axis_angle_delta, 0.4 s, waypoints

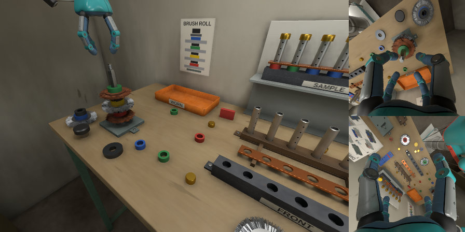R 353 -270 559, 0 0 -100, 0 100 0, 126, tips 0 -73 123, 72 0 123, 0 72 123, -72 0 123. L 464 425 245, 0 -1 -100, -10 99 -1, 52, tips 0 33 123, 33 0 123, 0 -32 123, -32 0 123. Base. Head 28 31. Camera 155 42 304, 75 40 -52, 47 -88 0

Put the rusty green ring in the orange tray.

right position: 0.1 0.1 0.0
left position: -0.2 -1.8 -7.5; rotation: -0.48 0.31 -0.82 0.4; gripper: 5.3; thumb: 0.0 0.0 0.0; index: 0.0 0.0 0.0; middle: 0.0 0.0 0.0; ring: -0.1 0.0 0.0
base: 0.0 0.0 -0.1
head: -0.2 0.0
